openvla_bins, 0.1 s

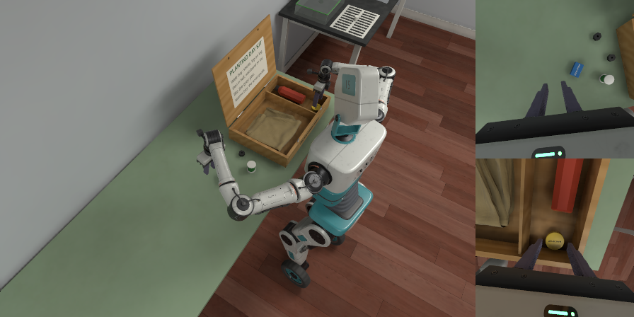R 471 -340 2131, -1 58 82, 54 -69 49, 65. L -130 47 1659, -11 50 86, 68 -60 43, 34. Base. Camera 1621, 0 -58 -81

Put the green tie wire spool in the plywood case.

126 123 120 128 128 128 130 128 128 128 128 128 128 68 128 128 128
